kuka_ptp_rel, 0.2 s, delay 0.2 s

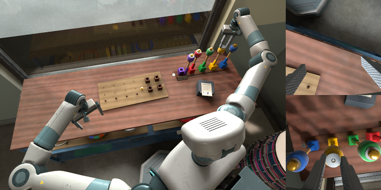R joints 73 82 -59 58 -100 101 -160, 453 -830 272, 0 0 -100, 70 71 0, 32. L joints 90 46 -86 110 -88 94 -116, 570 234 253, 0 0 -100, 0 100 0, 128. Torso joints 750. Base. Camera 99 210 1176, 39 -30 -87, -62 -78 -1

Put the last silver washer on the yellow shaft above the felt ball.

R: PTP_REL {A1 -0.22, A2 0.05, A3 -0.04, A4 0.14, A5 0.15, A6 -0.21, A7 0.12}
R: GRIP(22.4)
